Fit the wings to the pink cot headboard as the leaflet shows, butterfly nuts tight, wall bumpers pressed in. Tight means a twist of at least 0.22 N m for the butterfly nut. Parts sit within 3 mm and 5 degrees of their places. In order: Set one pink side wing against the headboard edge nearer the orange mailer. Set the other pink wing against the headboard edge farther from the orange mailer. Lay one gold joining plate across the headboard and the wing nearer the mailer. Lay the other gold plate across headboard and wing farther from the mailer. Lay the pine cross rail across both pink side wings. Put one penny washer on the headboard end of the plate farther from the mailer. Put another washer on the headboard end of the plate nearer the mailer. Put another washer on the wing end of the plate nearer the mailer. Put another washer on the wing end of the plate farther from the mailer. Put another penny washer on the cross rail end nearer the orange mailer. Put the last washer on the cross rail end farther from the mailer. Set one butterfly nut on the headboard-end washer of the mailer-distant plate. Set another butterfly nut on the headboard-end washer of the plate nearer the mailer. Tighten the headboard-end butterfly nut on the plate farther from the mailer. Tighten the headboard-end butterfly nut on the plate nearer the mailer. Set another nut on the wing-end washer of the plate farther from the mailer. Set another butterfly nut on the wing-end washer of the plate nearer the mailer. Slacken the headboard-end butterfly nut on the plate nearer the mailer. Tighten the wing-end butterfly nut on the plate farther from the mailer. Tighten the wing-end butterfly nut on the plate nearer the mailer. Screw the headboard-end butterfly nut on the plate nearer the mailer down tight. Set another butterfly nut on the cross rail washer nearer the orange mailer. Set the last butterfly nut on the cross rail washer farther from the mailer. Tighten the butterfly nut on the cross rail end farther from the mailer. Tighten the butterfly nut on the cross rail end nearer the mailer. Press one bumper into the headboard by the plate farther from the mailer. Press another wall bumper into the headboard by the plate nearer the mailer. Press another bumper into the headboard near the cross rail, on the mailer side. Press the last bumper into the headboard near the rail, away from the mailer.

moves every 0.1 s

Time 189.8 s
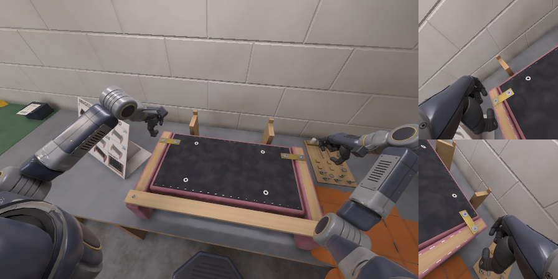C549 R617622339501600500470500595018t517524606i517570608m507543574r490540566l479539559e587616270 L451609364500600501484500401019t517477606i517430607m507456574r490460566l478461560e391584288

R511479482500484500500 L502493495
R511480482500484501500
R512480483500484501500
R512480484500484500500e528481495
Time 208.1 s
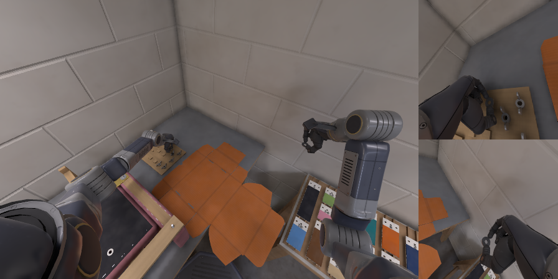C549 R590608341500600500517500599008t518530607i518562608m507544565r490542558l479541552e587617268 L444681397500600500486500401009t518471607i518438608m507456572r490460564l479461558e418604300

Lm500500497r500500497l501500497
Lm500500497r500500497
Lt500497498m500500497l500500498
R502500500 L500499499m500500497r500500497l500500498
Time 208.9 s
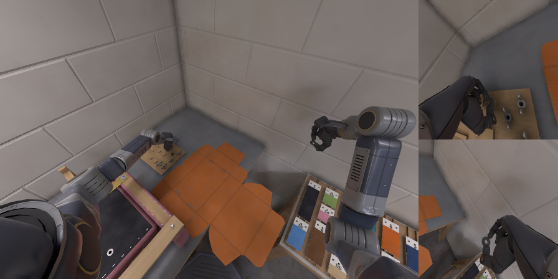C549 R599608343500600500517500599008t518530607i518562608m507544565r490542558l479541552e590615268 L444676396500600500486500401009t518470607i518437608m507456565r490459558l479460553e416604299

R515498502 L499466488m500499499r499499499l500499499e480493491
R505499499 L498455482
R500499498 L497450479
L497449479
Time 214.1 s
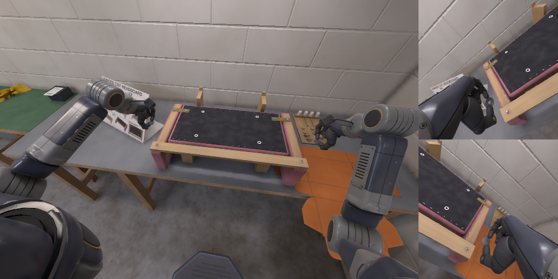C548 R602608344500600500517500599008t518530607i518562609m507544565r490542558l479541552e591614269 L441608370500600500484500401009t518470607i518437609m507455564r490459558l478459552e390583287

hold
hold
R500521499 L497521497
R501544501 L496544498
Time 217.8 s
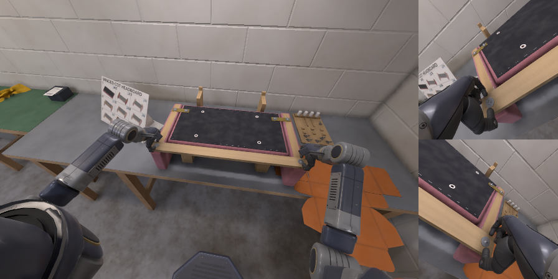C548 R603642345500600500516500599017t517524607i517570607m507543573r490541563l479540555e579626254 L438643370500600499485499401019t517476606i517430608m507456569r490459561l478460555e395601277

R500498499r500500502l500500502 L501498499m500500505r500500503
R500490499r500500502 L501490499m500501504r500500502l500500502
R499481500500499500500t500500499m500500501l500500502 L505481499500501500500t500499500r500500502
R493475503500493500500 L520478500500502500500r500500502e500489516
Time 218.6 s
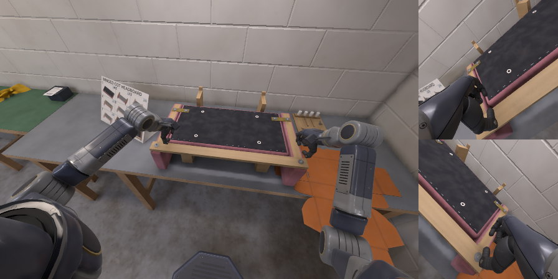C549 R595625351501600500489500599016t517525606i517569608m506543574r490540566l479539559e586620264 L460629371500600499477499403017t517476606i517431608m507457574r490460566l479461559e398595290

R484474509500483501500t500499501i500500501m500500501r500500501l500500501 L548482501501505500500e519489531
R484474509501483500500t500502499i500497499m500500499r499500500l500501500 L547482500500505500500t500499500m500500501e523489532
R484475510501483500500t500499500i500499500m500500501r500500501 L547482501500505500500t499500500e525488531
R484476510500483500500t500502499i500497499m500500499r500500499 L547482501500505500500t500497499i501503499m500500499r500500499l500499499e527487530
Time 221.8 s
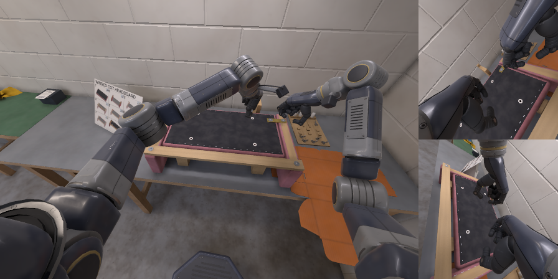C548 R578597363501600500431500573013t517527606i517567608m506543574r490540566l479539560e592595288 L544598375500600501449501414013t518473607i517433608m506457574r490460566l478461560e458568324

B530486484
B535483481
B539481478
B543480475
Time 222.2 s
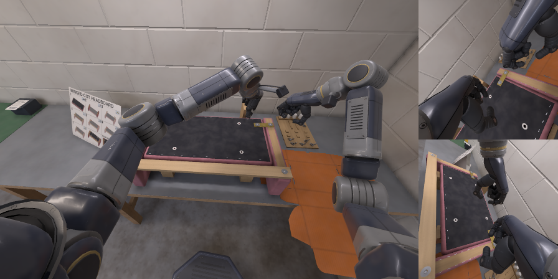C549 R577598363500600500431500573013t517527606i517567608m506543574r490540566l479539560e591595286 L544598375500600500448500414013t518473607i517433608m506457574r490460566l478461560e456568322

B545479474
B547477473
B549476473
B550477472
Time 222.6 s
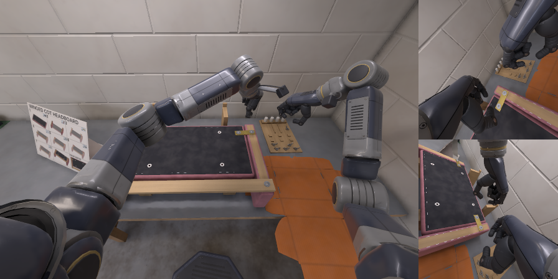C549 R577598363500600500431500573013t517527606i517567608m506543574r490540566l479539560e590595286 L544598375500600500448500414013t518473607i517433608m506457574r490460566l478461560e456568322

B549477472
B548477472
B546478474
B544479476
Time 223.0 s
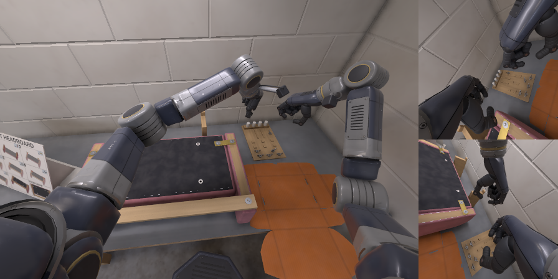C549 R577598362500600500431500573013t517527606i517567608m506543574r490540566l479539560e590595285 L544598374500600500448500414013t518473607i517433608m506457574r490460566l478461560e456568322

B540481477
B536483479
B531486482
B526488486
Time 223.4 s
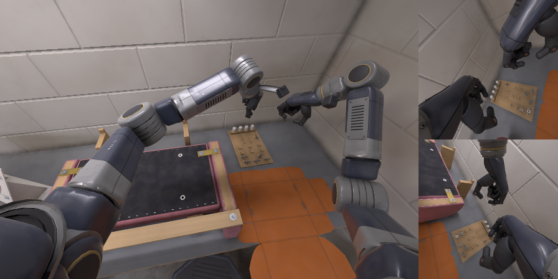C549 R577598362500600500431500573013t517527606i517567608m506543574r490540566l479539560e591595286 L543598374500600500449500414013t518473607i517433608m506457574r490460566l478461560e456568322

B520491489
B515493492
B508496495
hold
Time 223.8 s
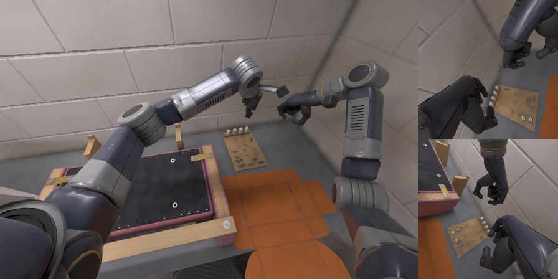C549 R577598362500600500431500573013t517527606i517567608m506543574r490540566l479539560e592595286 L543598374500600500449500414013t518473607i517433608m506457574r490460566l478461560e458568324

hold
hold
hold
hold
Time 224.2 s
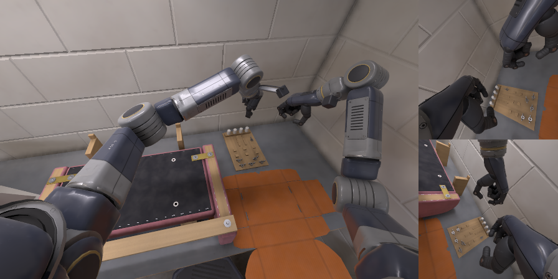C548 R577598363500600500431500573013t517527606i517567608m506543574r490540566l479539560e593595288 L544598375500600501448501414013t518473607i517433608m506457574r490460566l478461560e459568325

hold
R499503499e500503501 L499503499e501504500
R498510498e500511501 L498510498e501512500
R498517498e499518501 L498517498e501519500
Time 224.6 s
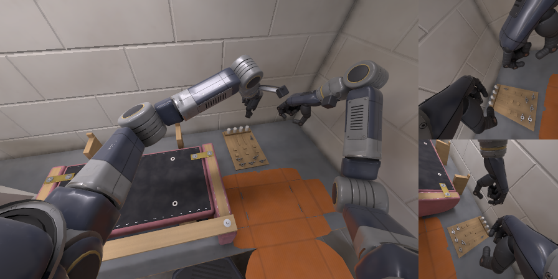C549 R577598363500600500431500573013t517527606i517567608m506543574r490540566l479539560e593595287 L544598375500600500448500414013t518473607i517433608m506457574r490460566l478461560e458568325

R499519499e499519501 L498520499e501521500
R499517499e500517501 L499517499e501518500
R499511499e500511501 L499510499e501511500
hold
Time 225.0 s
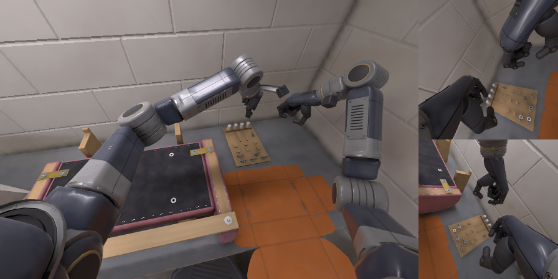C549 R577598362500600500431500573013t517527606i517567608m506543574r490540566l479539560e592595287 L544598375500600500449500414013t518473607i517433608m506457574r490460566l478461560e458567325

hold
hold
hold
hold
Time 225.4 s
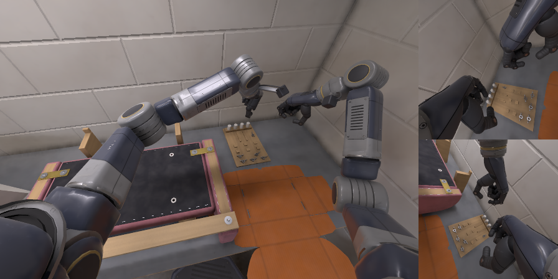C549 R577598363500600500431500573013t517527606i517567608m506543574r490540566l479539560e593595287 L544598375500600501449500414013t518473607i517433608m506457574r490460566l478461560e458568325

L499522499
L498543498
L497550498
L498549498e496524494
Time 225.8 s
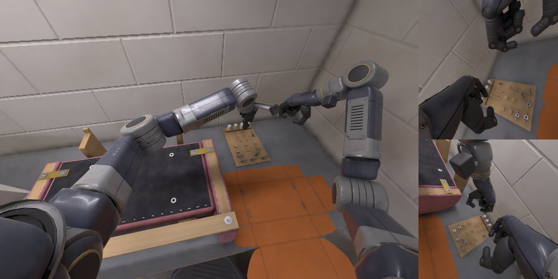C549 R577598363500600500431500573013t517527606i517567608m506543574r490540566l479539560e593595287 L543616374500600500448500414013t518473607i517433608m506457574r490460566l478461560e457576323

L498549498e498522494
L497549498e499522493
L498549498e501522492
L498549498e503522491
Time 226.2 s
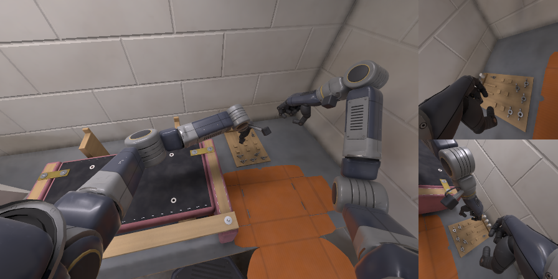C549 R577598363500600500431500573013t517527606i517567608m506543574r490540566l479539560e593595287 L543638374500600500448500414013t518473607i517433608m506457574r490460566l478461560e456586320

L498549498e505521490
L498549498e506519490
L498549498e509517490
L498545498e510515490
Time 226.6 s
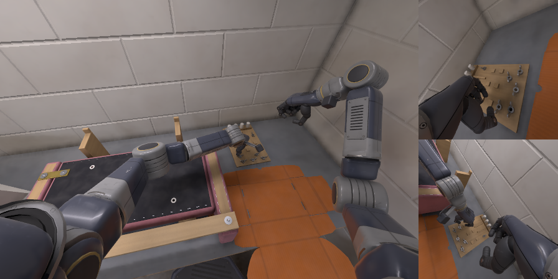C549 R577598363500600500431500573013t517527606i517567608m506543574r490540566l479539560e593595287 L542661374500600500448500414013t518473607i517433608m506457574r490460566l478461560e458595316

L498526498
L498508499
hold
hold
hold
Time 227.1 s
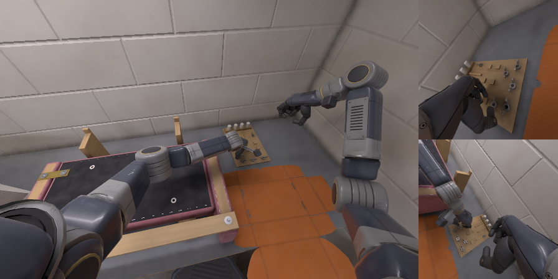C549 R577598363500600500431500573013t517527606i517567608m506543574r490540566l479539560e593595287 L542665374500600500448500414013t518473607i517433608m506457574r490460566l478461560e460597314

hold
L499498499
hold
L499498499
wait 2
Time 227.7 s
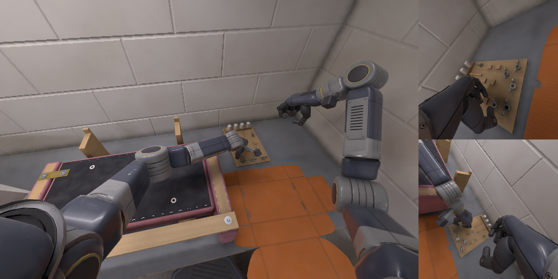C549 R577598363500600500431500573013t517527606i517567608m506543574r490540566l479539560e593595287 L542665374500600501449500414013t518473607i517433608m506457574r490460566l478461560e460597314

hold
L499508498500499500500
L499516497
L499515497500499500500
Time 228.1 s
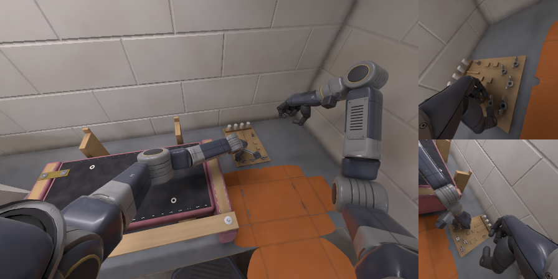C549 R577598363500600500431500573013t517527606i517567608m506543574r490540566l479539560e593595287 L542670373500600500449500414013t518473607i517433608m506457574r490460566l478461560e461599313

L499510499
L499506498
L499504498
hold
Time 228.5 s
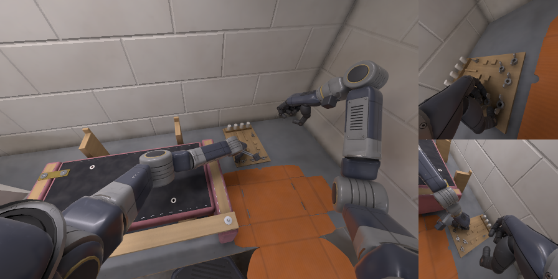C549 R577598363500600500431500573013t517527606i517567608m506543574r490540566l479539560e593595287 L542672373500600500450500414013t518473607i517434608m506457574r490460566l478461560e462600312

L499500499
Lt499496499i500504500
Li501505500
Lt500496500
Li500505500
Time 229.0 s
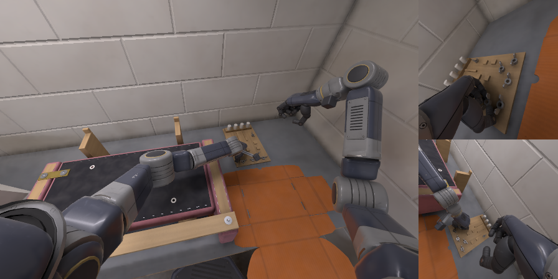C549 R577598363500600500431500573013t517527606i517567608m506543574r490540566l479539560e592595287 L542673373500600500450500414007t517469606i518438608m506457574r490460566l478461560e462600312

Lt500498500i500505500
Lt500498500i500502500
Lt500500499i500501499m500500499r500500499l501500499
R499499499 Lt501498498i501503498m500500497r500500497l501500497
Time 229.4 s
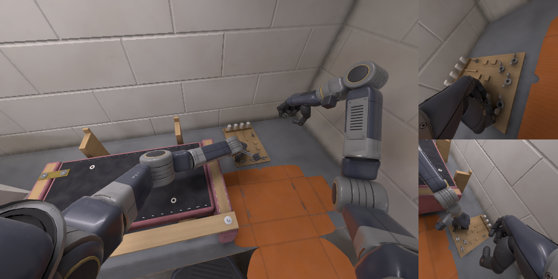C549 R577598363500600500431500573013t517527606i517567608m506543574r490540566l479539560e593595287 L542672373500600500450500414005t517468607i518440608m506457574r490460566l478461560e462600312

hold
Lt500497499m500500497r500500497
Lt500499500i500502500m500500497r500500497l500500498
Lm500500497l500500498
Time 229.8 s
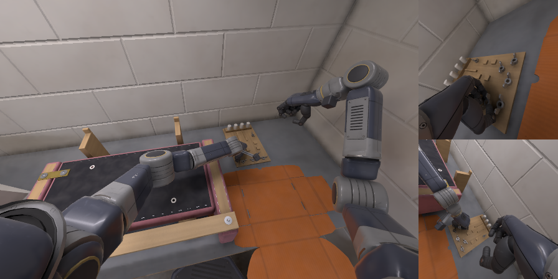C549 R577598363500600500431500573013t517527606i517567608m506543574r490540566l479539560e593595287 L542673373500600500450500413004t518468606i519440607m507456570r490460563l479461557e462600312

Lm500500497r500499498l500499498
Lt500499499
L498496499
L498491499
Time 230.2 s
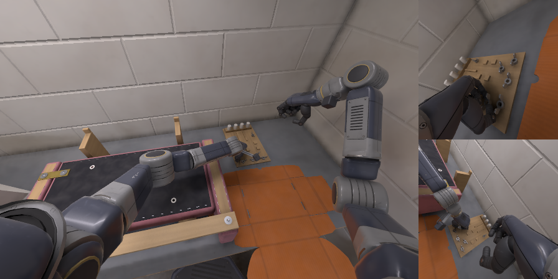C549 R577598363500600500431500573013t517527606i517567608m506543574r490540566l479539560e592595287 L542672373500600500450500414004t518468606i518440608m507456568r490459561l479460555e462600312

L499485499
L500478499500499500500
L499465499500498500500e493488509
L499452499500497500500e491483511
